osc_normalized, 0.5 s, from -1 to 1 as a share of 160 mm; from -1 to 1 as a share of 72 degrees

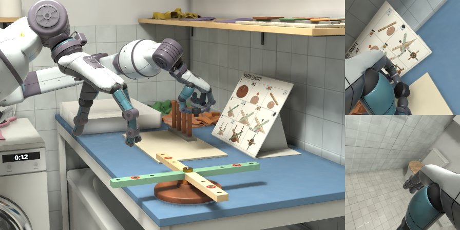R 640 -609 291, 0 0 -100, 87 -49 0, 119, tips 21 -14 152, 30 130 154, 6 130 155. L 852 267 164, -8 22 -97, -92 -39 -1, 16, tips 25 -33 133, 26 -83 135, 9 -55 79. Camera 795 -1773 547, -1 98 -19, 100 1 -1

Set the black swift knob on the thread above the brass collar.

[-0.001, -0.001, 0.000, 0.000, 0.000, 0.000, -1.00, 0.000, 0.000, 0.000, 0.000, 0.000, 0.000, 0.000, 0.000, 0.000, -0.064, -0.729, -0.034, 0.000, 0.001, 0.030, 0.98, 0.000, 0.000, 0.000, 0.000, 0.000, 0.000, 0.000, 0.000, 0.000]
